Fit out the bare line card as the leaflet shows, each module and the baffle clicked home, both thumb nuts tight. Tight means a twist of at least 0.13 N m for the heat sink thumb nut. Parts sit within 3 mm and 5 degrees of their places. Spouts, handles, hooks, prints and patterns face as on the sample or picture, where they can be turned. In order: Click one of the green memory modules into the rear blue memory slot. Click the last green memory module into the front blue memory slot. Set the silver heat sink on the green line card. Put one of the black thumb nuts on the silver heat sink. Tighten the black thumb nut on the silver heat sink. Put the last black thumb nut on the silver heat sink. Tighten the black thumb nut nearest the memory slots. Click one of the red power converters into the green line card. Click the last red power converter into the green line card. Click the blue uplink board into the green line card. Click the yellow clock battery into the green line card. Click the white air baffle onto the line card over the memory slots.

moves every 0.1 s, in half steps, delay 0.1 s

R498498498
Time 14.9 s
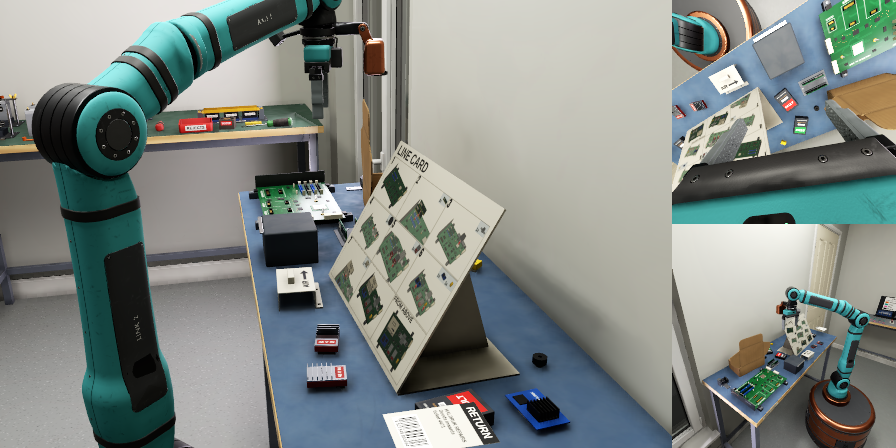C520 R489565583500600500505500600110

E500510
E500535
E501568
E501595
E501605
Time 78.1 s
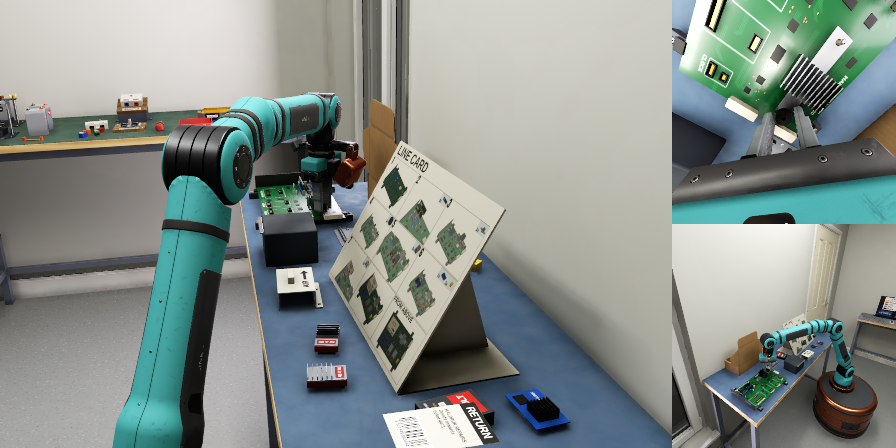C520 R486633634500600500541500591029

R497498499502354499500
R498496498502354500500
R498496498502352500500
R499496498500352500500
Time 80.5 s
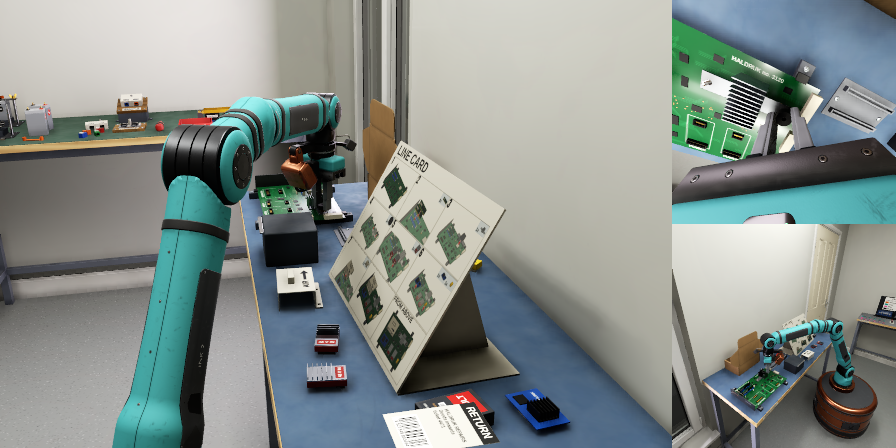C520 R486633635499600500576500435020

R499498499500592500500
R499498499499622499492
R500498497498640499500
R499498497500646500500
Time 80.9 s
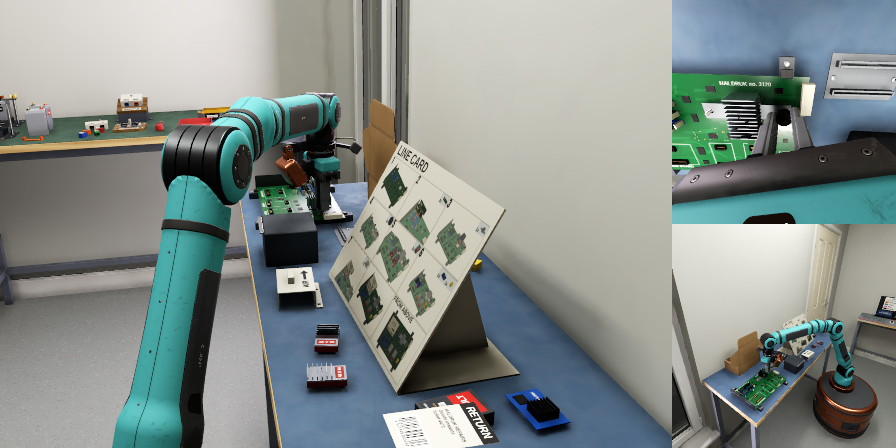C520 R486633635500600500534500406019

R499498498500648500500
R500498498500648498500
R500498498500648498500
R499498498499648498500
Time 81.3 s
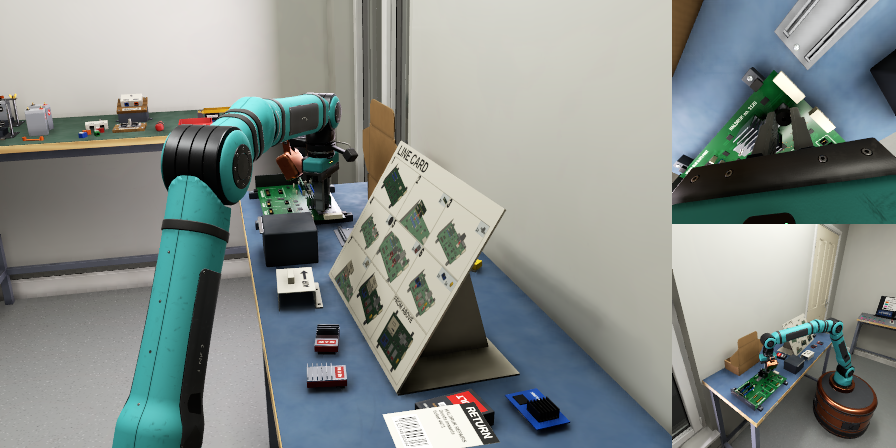C520 R486633635500600500454500411019

R499498498500648500500
R500498497500648500500
R499498497500648500500
R499498497498648499500
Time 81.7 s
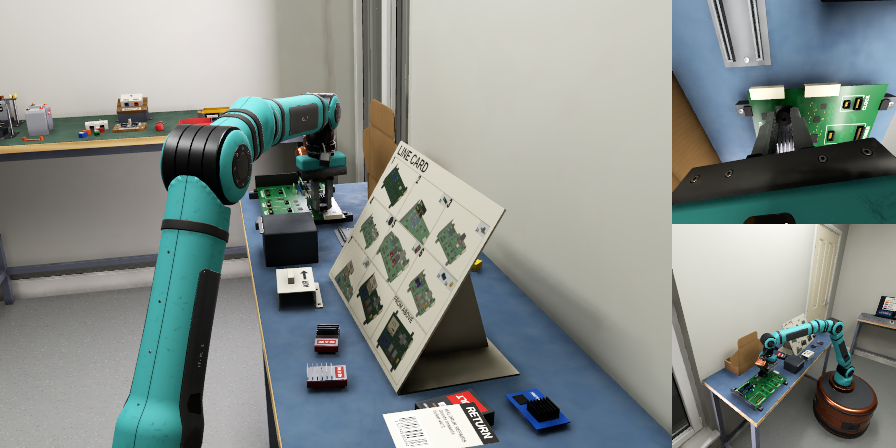C520 R486633635500600501404500473019

R498498498498648500500
R498498496498650500500
R499498496500650500500
R498498496500650500500
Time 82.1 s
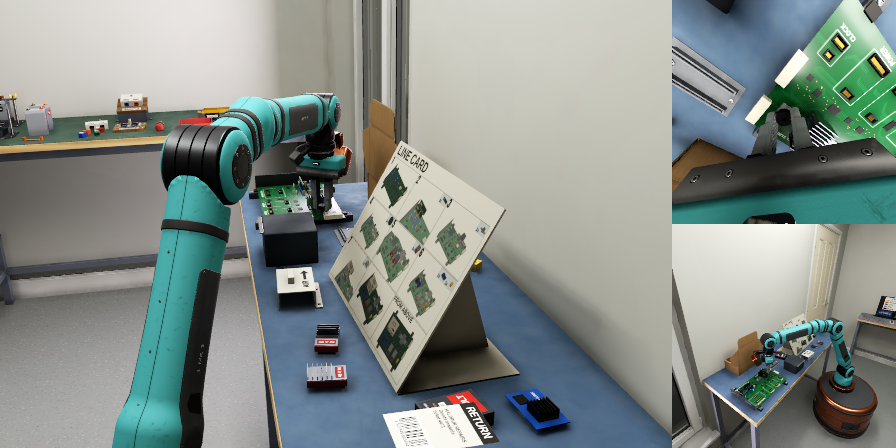C520 R486633635500600500416500554019

R500498497500648500500
R500498497500648500500
R499498497500648500500
R499498498500648500500
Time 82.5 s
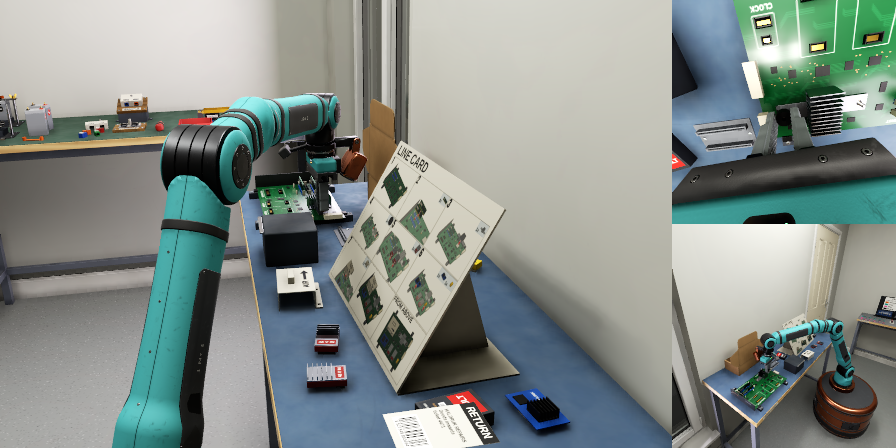C520 R486633635500600500483500598019

R498498498500648500500
R498498498500648500500
R499498498500648500500
R499498498500642500500
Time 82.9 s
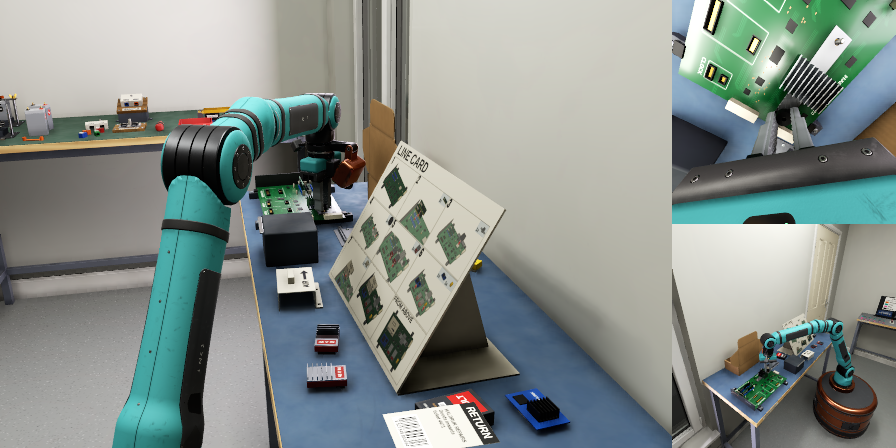C520 R486633635500600500561500579019

R500498497500604500500
R500498497
hold
hold
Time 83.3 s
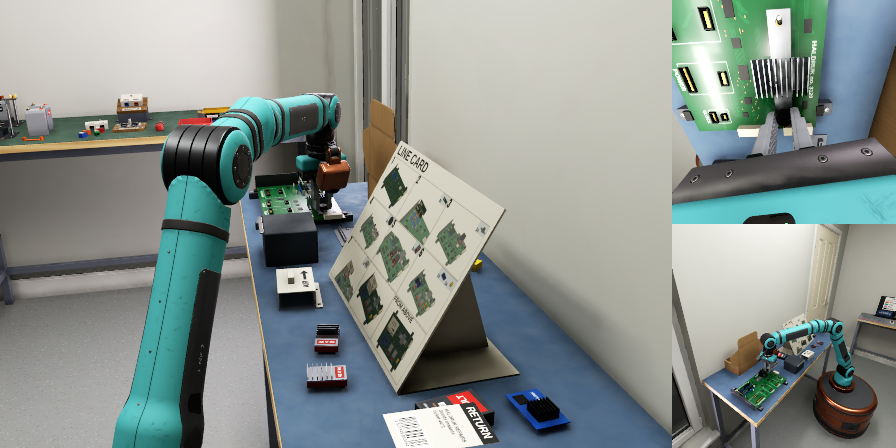C520 R486633635500600500593500536019

hold
hold
R499498497500488500510
R499498497500470500500
R499498497500432500500
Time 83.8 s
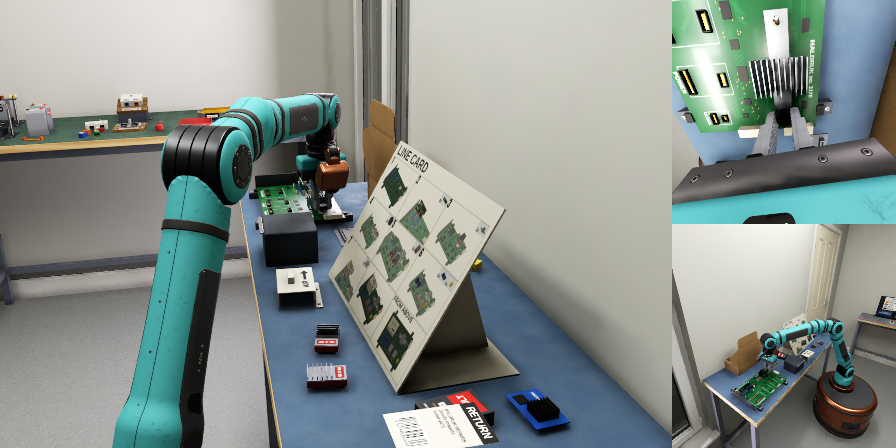C520 R486633635500600500594500535026

R498496499500396500500
R498496499501370498500
R498496499501358498500
R497496497501354499500
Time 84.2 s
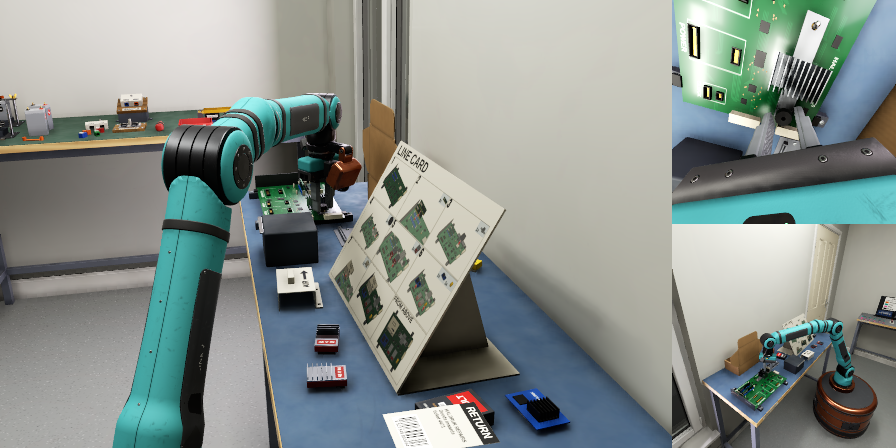C520 R486633634500600500567501574029

R496496498500354500500
R497496499500354500500
R498498498500354500500
R498498498500352500500
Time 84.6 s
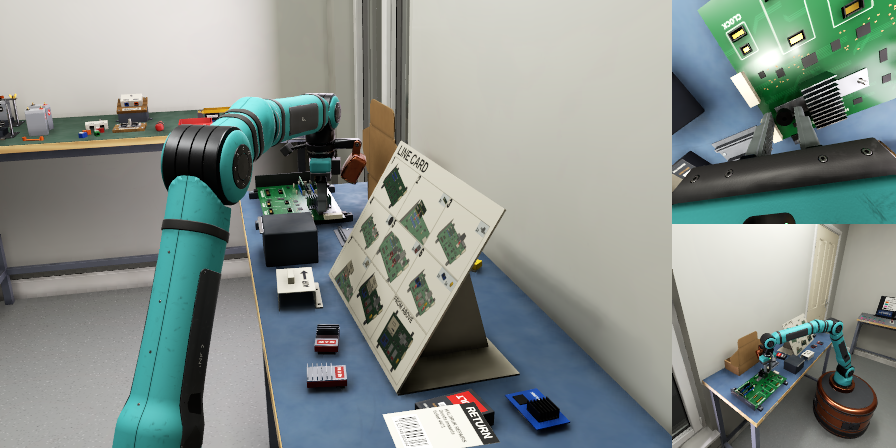C520 R486633634500600500492500600029

R499498498500352500500
R498496499502352501500
R498496499502354501500
R499496498501354502500
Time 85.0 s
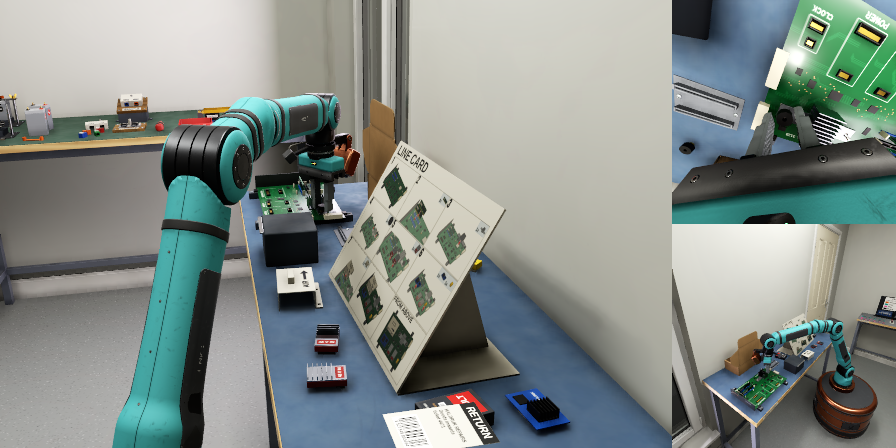C520 R486633634500600499421500561029

R499496498500354500500
R498496499500352500500
R498498498500352500500
R498498498500352500500
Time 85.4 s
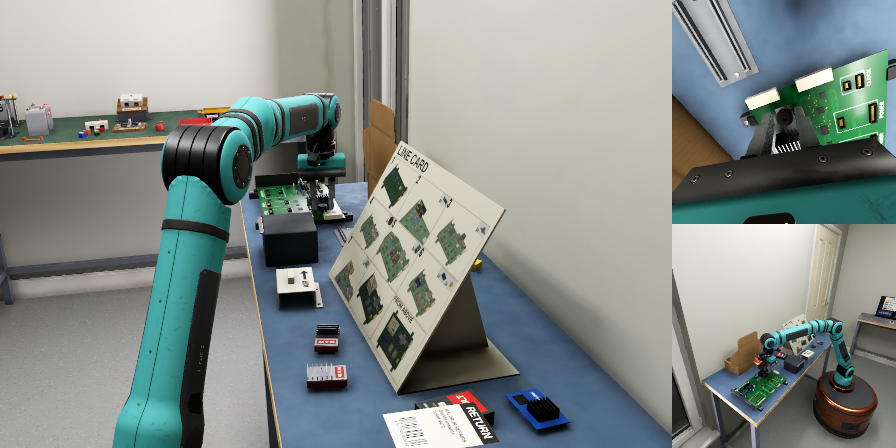C520 R486633635500600500401500484029

R499498497502354501500
R498496499502354501500
R497496497500354500500
R496496498500354500500
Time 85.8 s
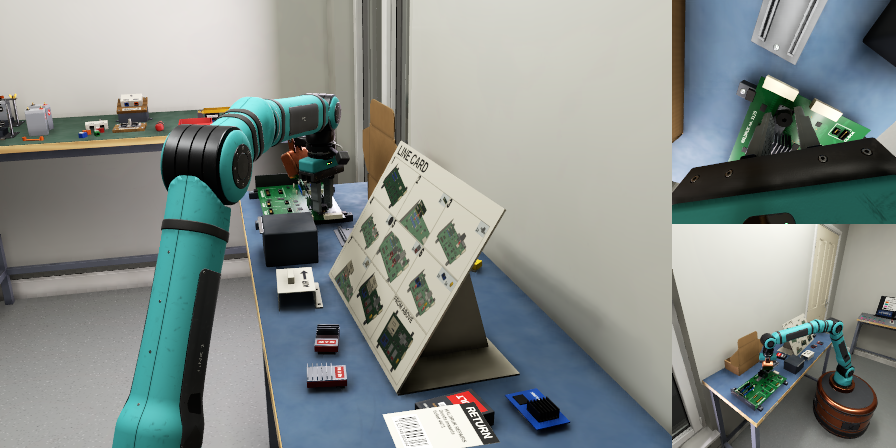C520 R486633634500600500445500417029

R497496499500354500500
R498496498500352500500
R500498498500356500500
R499498498500378500500
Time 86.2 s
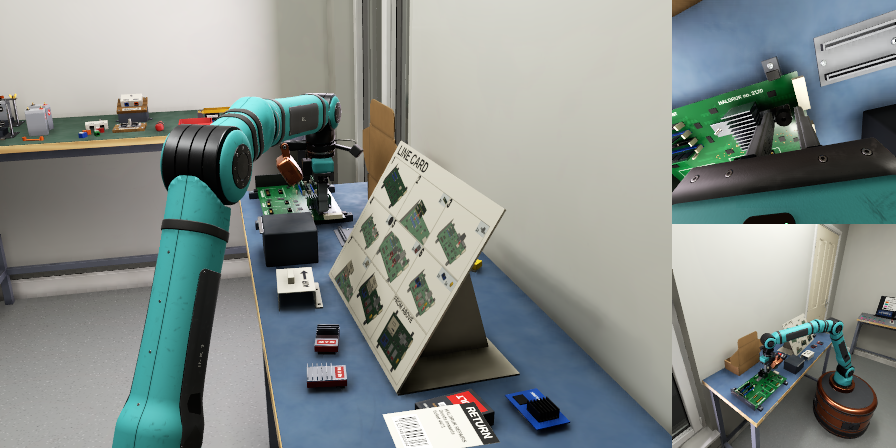C520 R486633635500600500523500403029

R499498497500408500500
R498496499500444500500
R499496499500474500483
R499496499499514499500
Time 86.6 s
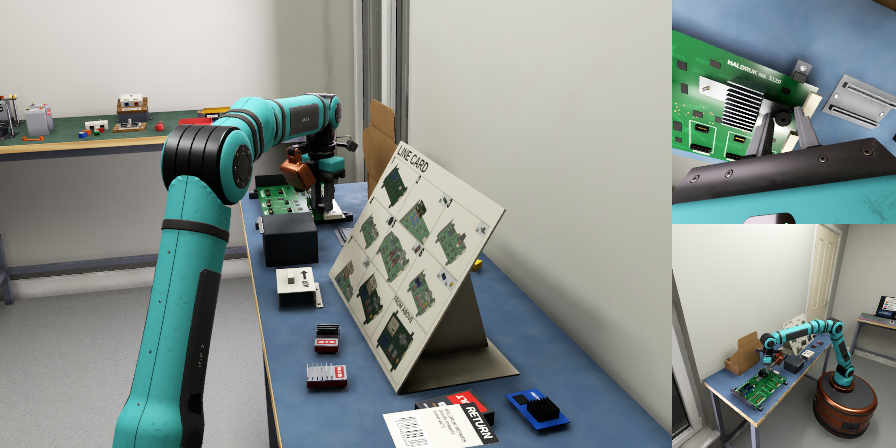C520 R486633634499600500573501432029

R497498497499552498500
R497498497499592499500
R497498497499622499500
R500498497498640499500
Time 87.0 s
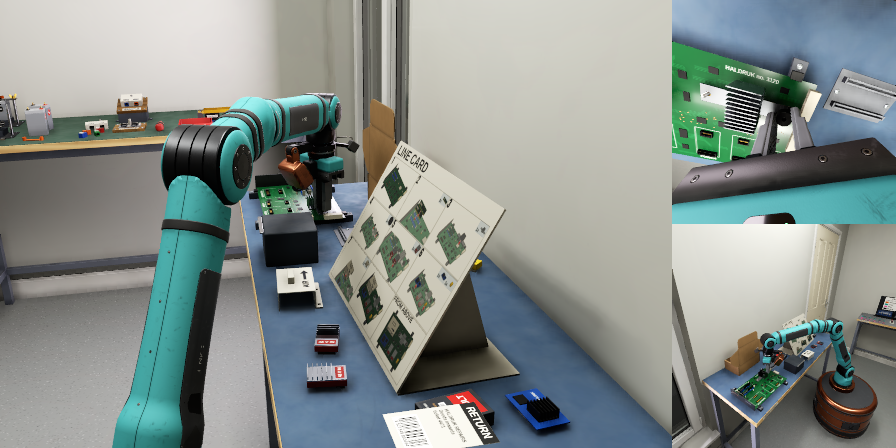C520 R486633635499600500559501419020

R499498497498646499500
R499498498500648500500
R498498498500648500500
R500498498500648500500
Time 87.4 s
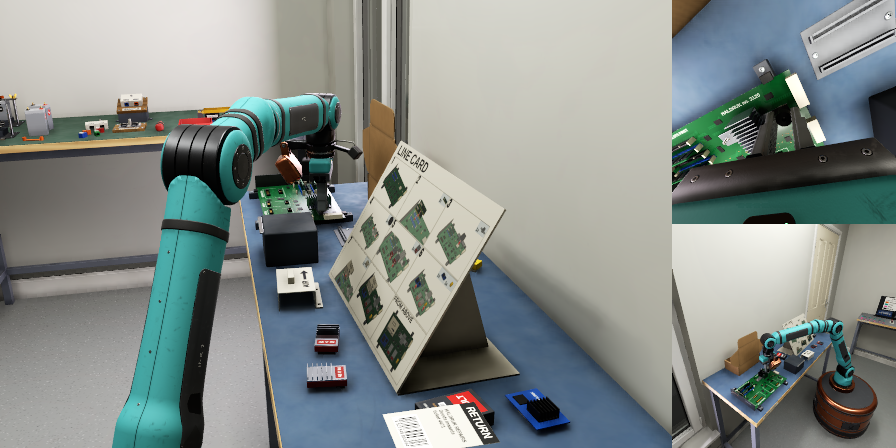C520 R486633635500600500484500401020

R499498498500648500500
R499498498500650500500
R499498499500650500500
R499498497500650500500
